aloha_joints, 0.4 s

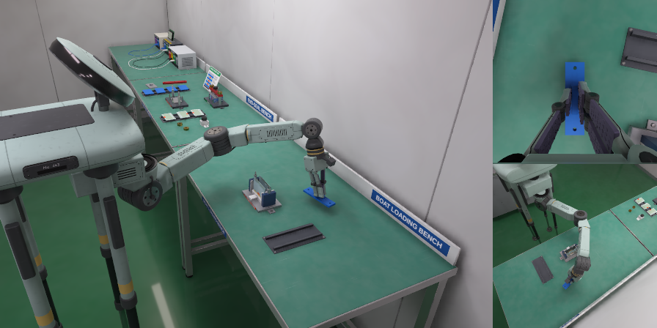R joints -22 99 80 66 75 89 38, 846 -201 63, 3 -31 -95, -100 -10 0, 11. Torso joints 575. Base. Camera -41 -1114 870, 45 75 -49, 86 -51 1
[-0.379, 1.722, 1.390, 1.152, 1.309, 1.551, 0.656, 0.09, 0.575, 0.000, 0.000, 0.000]

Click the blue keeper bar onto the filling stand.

[-0.372, 1.750, 1.374, 1.129, 1.292, 1.579, 0.660, 0.00, 0.575, 0.000, 0.000, 0.000]
